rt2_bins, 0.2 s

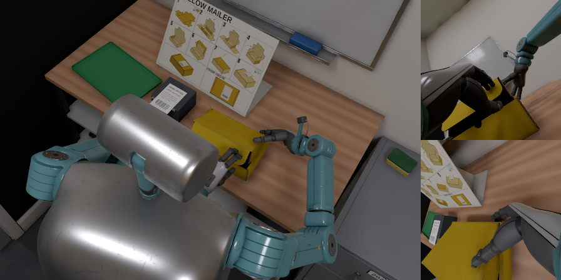R 561 -149 852, -16 94 -29, 74 -7 -67, 96, tips 15 -12 123, 21 106 124, 4 106 125. L 428 -105 867, 82 -37 -43, -43 9 -90, 41, tips 15 -19 124, 22 -74 125, 4 -76 125. Base. Camera -240 -212 1991, 53 15 -83, 34 -94 4

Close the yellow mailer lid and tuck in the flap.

0 127 131 127 120 121 121 0 128 128 128 128 128 128 128 129 127 132 127 123 128 131 129 146 128 128 128 128 128 128 128 128 128 128 128 128
